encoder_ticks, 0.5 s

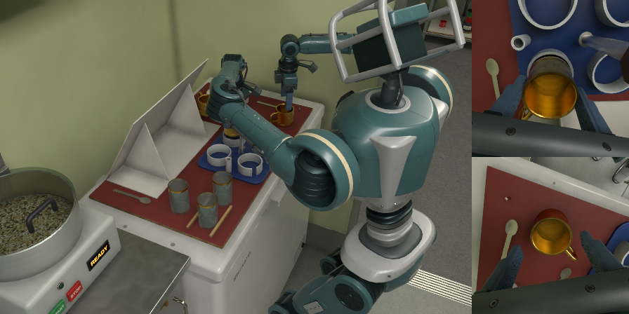R joints 90 43 -92 88 90 -88 -8, 518 -231 108, 0 0 -100, -79 61 0, 80. L joints 97 -1 -108 53 -73 80 -124, 558 -13 105, -1 0 -100, -10 100 0, 65. Torso joints 405. Base. Camera -396 878 1007, 56 -53 -63, -69 -72 -1
3071,2538,998,3045,3070,1049,1962,80,3148,2038,821,2646,1215,2962,641,65,405,0,0,2048

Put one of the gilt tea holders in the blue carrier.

3071,2538,998,3046,3070,1049,1963,80,3146,2039,815,2656,1206,2952,642,59,405,0,0,2048
